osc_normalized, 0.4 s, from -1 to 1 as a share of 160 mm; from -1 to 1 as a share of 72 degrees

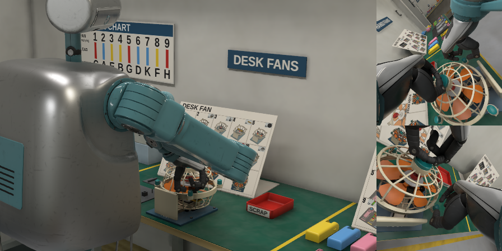R 418 -65 895, 0 0 -100, 88 -47 0, 14, tips 17 26 106, 17 68 108, 6 43 74. L 492 7 948, 0 -2 -100, -26 96 -2, 0, tips 18 -40 105, 20 -51 106, 6 -44 68. Base. Camera -754 -1112 1478, 72 65 -23, 67 -74 1

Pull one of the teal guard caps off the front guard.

[-0.006, -0.001, -0.034, 0.000, 0.000, 0.000, 0.73, 0.000, 0.000, 0.000, 0.002, -0.014, -0.002, 0.000, 0.000, 0.000, 0.000, 0.000, 0.000, 0.000, 0.000, 0.000, 1.00, 0.000, 0.000, 0.000, 0.000, 0.000, 0.000, 0.001, -0.007, -0.022, 0.000, 0.000, 0.000]
